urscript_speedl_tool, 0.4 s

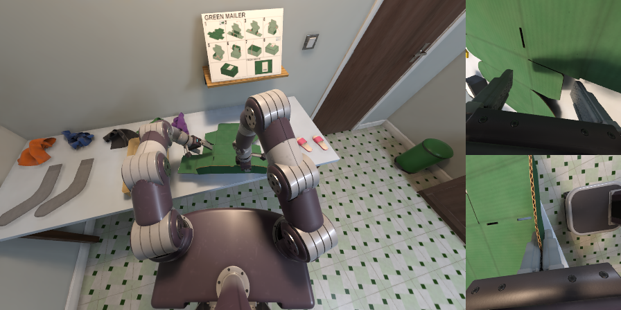R 78 730 384, 18 98 1, 1 1 -100, 7. L -175 790 549, 55 82 15, -83 55 8, 94. Base. Head 0 57. Camera 1651, 0 84 54, 100 0 0

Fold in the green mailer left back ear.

speedl(in_tool([0.002, 0.001, 0.005, 0.00, 0.00, 0.00]), a=5) # right
rq_move(255) # right
speedl(in_tool([0.000, -0.001, 0.099, 0.01, -0.01, 0.01]), a=5) # left
rq_move(0) # left
set_base([0.000, 0.000, 0.000])
set_head([0.00, 0.00])
